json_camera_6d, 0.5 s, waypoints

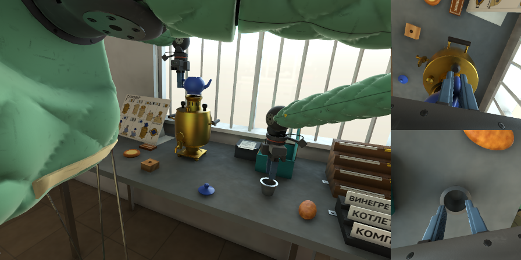R 278 160 725, -4 96 29, -11 28 -95, 34. L -76 -227 997, -3 96 28, 44 -24 87, 10. Base. Camera 437, 3 -96 -28
{"right": {"position": [0.278, 0.160, 0.725], "rotation": [0.994, 0.066, -0.090, -0.105, 0.280, -0.954], "gripper": 0.034}, "left": {"position": [-0.076, -0.227, 0.997], "rotation": [-0.900, -0.150, 0.410, 0.436, -0.241, 0.867], "gripper": 0.010}, "base": [0.000, 0.000, 0.000]}

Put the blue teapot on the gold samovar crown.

{"right": {"position": [0.278, 0.160, 0.725], "rotation": [0.994, 0.065, -0.087, -0.102, 0.283, -0.954], "gripper": 0.034}, "left": {"position": [-0.076, -0.216, 1.000], "rotation": [-0.895, -0.157, 0.418, 0.445, -0.243, 0.862], "gripper": 0.000}, "base": [0.000, 0.000, 0.000]}
